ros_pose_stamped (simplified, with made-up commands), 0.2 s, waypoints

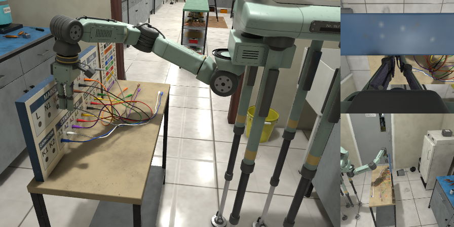R 761 259 986, 13 0 -99, -1 -100 0, 10. Base. Camera 364 1019 1410, 6 -87 -49, -99 -10 4
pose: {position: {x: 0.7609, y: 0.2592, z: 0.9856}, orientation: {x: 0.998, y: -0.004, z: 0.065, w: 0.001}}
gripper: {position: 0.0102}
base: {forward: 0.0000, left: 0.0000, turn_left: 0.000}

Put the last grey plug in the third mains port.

pose: {position: {x: 0.7711, y: 0.2582, z: 0.9856}, orientation: {x: 0.997, y: -0.004, z: 0.078, w: 0.002}}
gripper: {position: 0.0005}
base: {forward: 0.0001, left: 0.0000, turn_left: 0.000}
